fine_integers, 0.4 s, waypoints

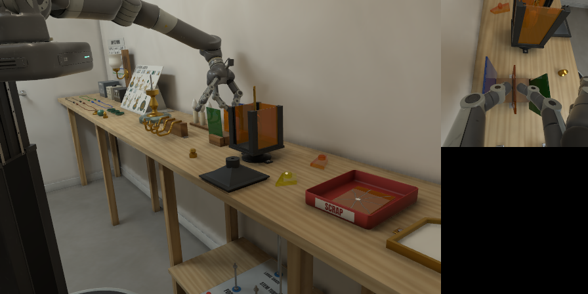R 543 468 140, 26 -52 -81, -84 -53 8, 9, tips 0 -18 176, 30 125 157, 0 15 178, -30 125 157. Base. Camera 565 -871 382, -5 96 -29, 100 3 -6
54327,46848,14041,23737,-12722,7031,947,0,-1806,17568,3034,12458,15693,0,1470,17828,-3034,12457,15684,0,0,0

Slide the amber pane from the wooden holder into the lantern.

54305,46860,13355,23784,-12725,7027,43,0,-963,17572,3034,12460,15691,0,938,17747,-3034,12515,15728,-2,2,0
